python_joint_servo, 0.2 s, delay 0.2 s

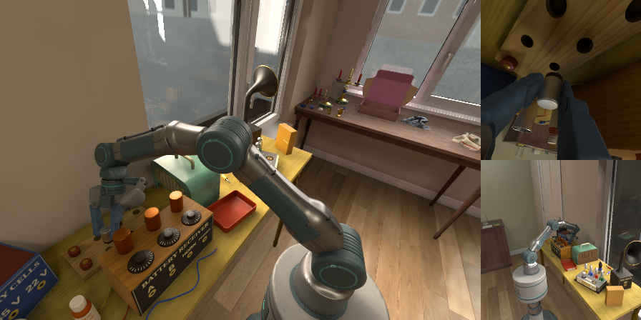R joints 2 47 69 27 74 -118, 681 87 1043, -13 44 -89, -96 -28 0, 29. Torso joints 224. Base. Camera 227 395 1645, 19 -81 -56, -95 -29 9
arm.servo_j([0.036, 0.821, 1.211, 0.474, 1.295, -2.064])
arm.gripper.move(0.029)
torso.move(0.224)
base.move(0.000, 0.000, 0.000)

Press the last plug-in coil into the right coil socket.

arm.servo_j([0.160, 0.648, 1.391, 0.477, 1.287, -2.067])
arm.gripper.move(0.001)
